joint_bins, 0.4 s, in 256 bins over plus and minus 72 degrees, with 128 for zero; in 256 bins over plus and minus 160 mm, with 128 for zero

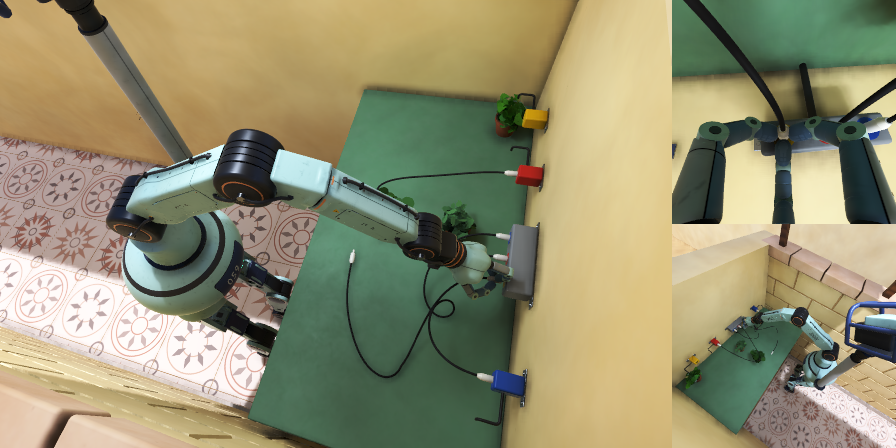R joints -6 50 76 -2 6 -51, 771 87 151, 69 8 -72, 35 84 42, 10, tips 0 -15 132, 13 6 132, -8 4 129. Torso joints 314. Base. Camera 637 -284 1043, -26 42 -87, 95 28 -15

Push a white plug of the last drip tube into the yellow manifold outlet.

128 128 129 128 128 128 52 128 116 131 140 136 131 119 134 128 128 128 128 128
